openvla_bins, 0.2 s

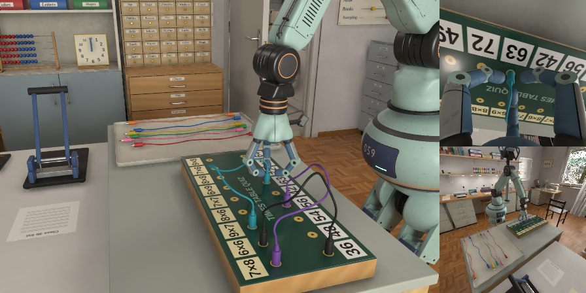R 113 62 854, -1 93 37, 1 37 -93, 28, tips 0 -22 133, 19 11 133, -19 11 133. Base. Camera 436, 0 -93 -37

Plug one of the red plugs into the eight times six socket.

128 122 126 128 128 128 50 128 128 128 128 128 128 128 128 128 128 128 128
